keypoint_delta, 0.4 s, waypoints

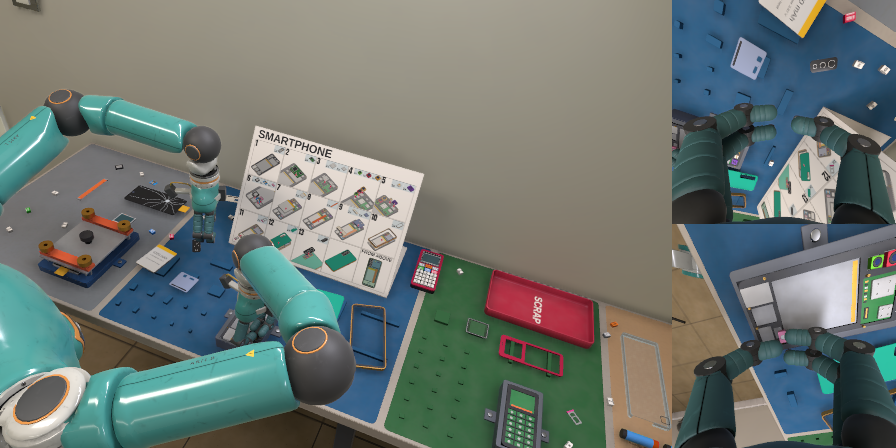R -86 844 622, 0 100 1, 52 -1 86, 1, tips 0 -10 130, 12 9 131, -12 7 129. L -217 773 843, -2 100 1, -1 -1 100, 14, tips 0 16 129, 12 -15 131, -12 -15 130. Base. Camera 881, 6 65 76, 100 -9 0

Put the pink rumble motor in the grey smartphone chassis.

R498502496502501505498501497t500503498i500495497m500499499 L500500500500500504500500495t500500500i500499500m500500500 B500500500
